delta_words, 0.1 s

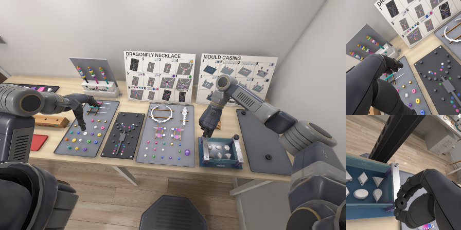R 172 561 325, 0 100 0, -52 0 -85, 18, tips 15 29 124, 23 63 125, 6 62 126, -10 43 56, -22 42 51. L -333 434 327, 0 100 0, -9 0 -100, 96, tips 15 12 123, 21 -106 124, 4 -106 125, -13 -107 122, -28 -104 102. Base. Camera 664, 0 80 61, 100 0 0

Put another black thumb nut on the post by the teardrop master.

R left 14 down 1 near 3 ccw 7 close 14t500513496i499494498m500493497r500500500l501500501 L right 0 B500500500
